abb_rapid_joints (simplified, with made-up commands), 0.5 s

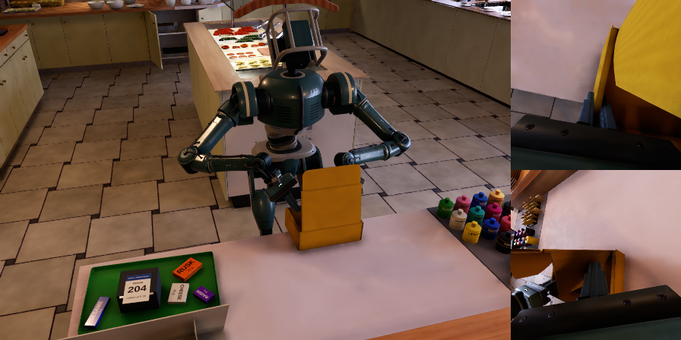R joints 41 50 -50 119 57 -59 47, 480 -122 916, 47 50 -72, 28 -87 -41, 0. L joints 46 37 -74 118 31 -88 74, 424 114 812, 42 0 -91, 1 -100 1, 9. Torso joints 387. Base. Camera 1646 -544 1790, -84 20 -50, 24 97 -2
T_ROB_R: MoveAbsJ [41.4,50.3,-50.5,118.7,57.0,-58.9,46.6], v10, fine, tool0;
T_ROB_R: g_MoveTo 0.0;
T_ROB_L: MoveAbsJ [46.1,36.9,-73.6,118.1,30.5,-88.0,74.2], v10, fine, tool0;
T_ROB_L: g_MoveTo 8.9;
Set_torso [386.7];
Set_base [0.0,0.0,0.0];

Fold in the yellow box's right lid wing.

T_ROB_R: MoveAbsJ [40.9,38.9,-54.9,117.2,29.3,-59.8,53.7], v150, fine, tool0;
T_ROB_L: MoveAbsJ [46.1,36.3,-73.8,117.4,30.4,-88.4,74.4], v10, fine, tool0;
T_ROB_L: g_MoveTo 0.0;
